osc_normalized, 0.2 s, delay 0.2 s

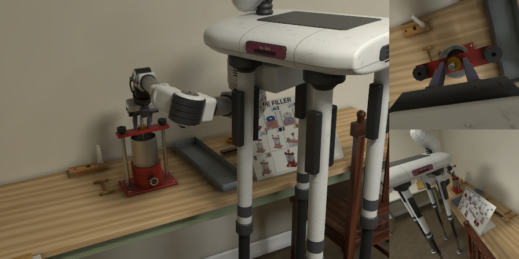R 585 209 252, 35 -13 -93, -36 -93 0, 41. Base. Camera -789 1124 894, 70 -60 -38, -66 -75 -5

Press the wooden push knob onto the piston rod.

[0.004, -0.006, 0.137, 0.000, 0.003, -0.018, 0.26, 0.000, 0.000, 0.000]
